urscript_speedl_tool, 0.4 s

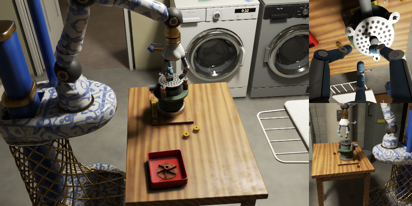R 45 766 1188, 1 100 0, 69 -1 73, 42, tips 0 -29 146, 25 14 147, -25 14 147. Base. Camera 1784, -3 61 79, 100 4 0

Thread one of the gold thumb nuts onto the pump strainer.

speedl(in_tool([-0.182, -0.112, 0.127, 0.00, 0.00, -1.64]), a=5)
rq_move(177)
set_thumb([0.000, 0.000, 0.000])
set_index([0.000, 0.000, 0.000])
set_middle([0.000, 0.000, 0.000])
set_base([0.000, 0.000, 0.000])
